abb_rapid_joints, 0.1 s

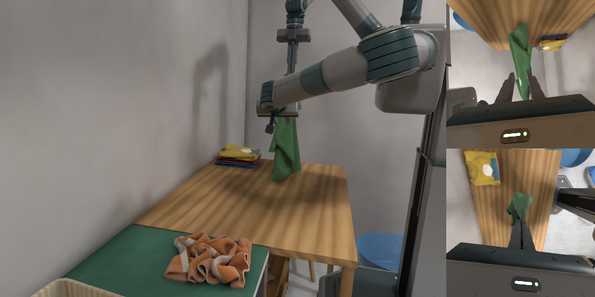R joints 144 14 -124 114 -42 58 -12, 464 -15 1232, 1 7 -100, -99 13 0, 2. L joints 86 76 -106 117 -28 44 -87, 462 219 1066, 0 -91 -41, 100 2 -5, 33. Torso joints 783. Base. Camera 318 1413 1254, 28 -93 -24, -96 -29 1
T_ROB_R: MoveAbsJ [143.8,14.3,-124.1,113.9,-42.2,58.0,-12.0], vmax, fine, tool0;
T_ROB_R: g_MoveTo 2.5;
T_ROB_L: MoveAbsJ [85.6,76.1,-105.6,117.4,-28.0,44.3,-87.0], vmax, fine, tool0;
T_ROB_L: g_MoveTo 33.3;
Set_torso [783.1];
Set_base [0.0,0.0,0.0];

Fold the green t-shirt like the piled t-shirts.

T_ROB_R: MoveAbsJ [142.5,12.2,-122.4,111.9,-42.9,62.6,-17.4], vmax, fine, tool0;
T_ROB_R: g_MoveTo 4.3;
T_ROB_L: MoveAbsJ [79.8,75.1,-105.2,114.4,-20.5,44.4,-100.8], vmax, fine, tool0;
Set_torso [784.4];
